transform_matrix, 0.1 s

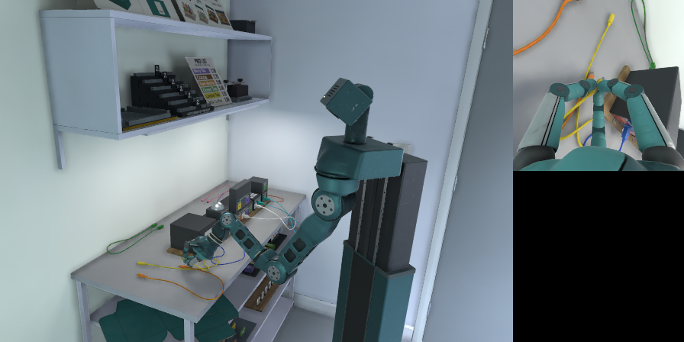R 423 -445 895, 48 -60 -64, -48 -79 38, 6, tips 0 -12 152, 7 4 150, -12 7 152. Base. Camera 702 851 1671, -38 -88 -30, -92 39 4
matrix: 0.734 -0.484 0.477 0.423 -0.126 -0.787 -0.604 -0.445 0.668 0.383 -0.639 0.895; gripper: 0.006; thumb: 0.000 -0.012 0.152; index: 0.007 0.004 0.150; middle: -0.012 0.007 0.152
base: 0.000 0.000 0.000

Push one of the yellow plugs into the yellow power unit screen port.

matrix: 0.734 -0.483 0.477 0.423 -0.126 -0.787 -0.603 -0.445 0.667 0.383 -0.639 0.894; gripper: 0.000; thumb: 0.000 -0.009 0.150; middle: -0.009 0.003 0.151
base: -0.038 0.000 0.014
